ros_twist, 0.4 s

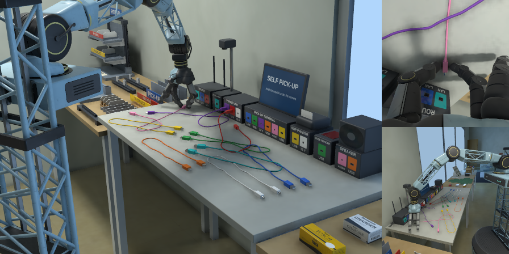R 926 111 24, 6 0 -100, 3 100 0, 20, tips 0 -23 176, 30 118 162, 0 21 178, -30 124 157. Base. Camera -932 -1194 705, 78 53 -33, 55 -83 -4

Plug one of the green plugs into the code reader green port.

twist: {linear: {x: -0.001, y: 0.000, z: -0.003}, angular: {x: 0.00, y: 0.00, z: 0.00}}
gripper: {position: 0.018}
thumb: {thumb_x: 0.000, thumb_y: 0.005, thumb_z: -0.001}
index: {index_x: 0.000, index_y: 0.006, index_z: -0.003}
middle: {middle_x: 0.000, middle_y: -0.004, middle_z: 0.000}
ring: {ring_x: 0.000, ring_y: 0.000, ring_z: 0.000}
cmd_vel: {linear: {x: 0.000, y: 0.000}, angular: {z: 0.000}}
